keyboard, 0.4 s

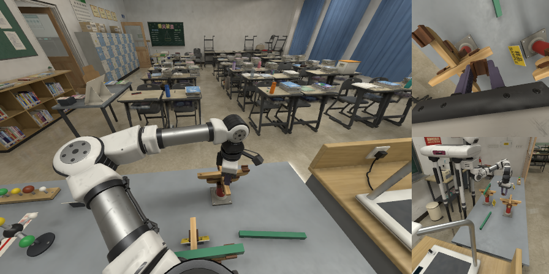R 83 434 328, 0 100 0, -20 0 -98, 29. Base. Camera 682, 0 59 81, 100 0 0

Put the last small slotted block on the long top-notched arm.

> a74 w43 q11 x29
